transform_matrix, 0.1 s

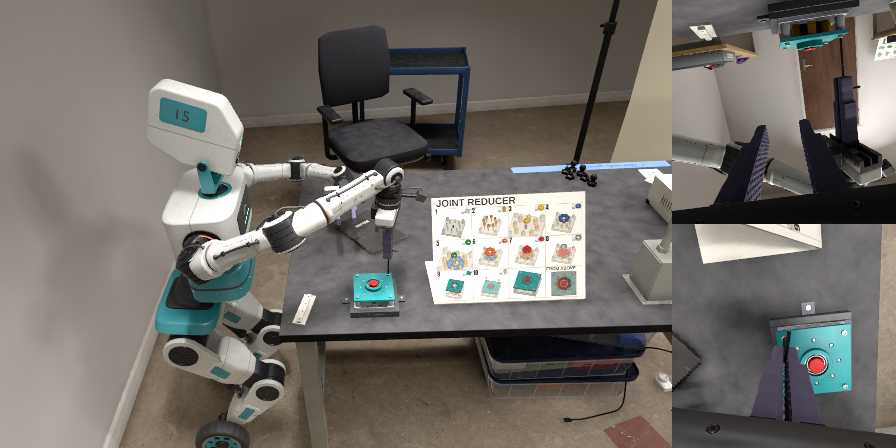R 571 -198 137, -1 1 -100, -29 -96 0, 3. L 461 -54 162, 0 -100 -1, 100 0 0, 36. Base. Camera 451 -1253 990, -2 82 -57, 100 -2 -6
right matrix: 0.957 -0.291 -0.005 0.571 -0.291 -0.957 0.006 -0.198 -0.007 -0.004 -1.000 0.137; gripper: 0.003
left matrix: -0.001 1.000 0.003 0.461 0.005 0.003 -1.000 -0.054 -1.000 -0.001 -0.005 0.162; gripper: 0.036
base: 0.000 0.000 0.000

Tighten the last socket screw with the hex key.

right matrix: 0.820 -0.573 0.002 0.572 -0.573 -0.820 0.005 -0.198 -0.001 -0.006 -1.000 0.136; gripper: 0.004
left matrix: -0.001 1.000 0.002 0.461 0.005 0.002 -1.000 -0.054 -1.000 -0.001 -0.005 0.162
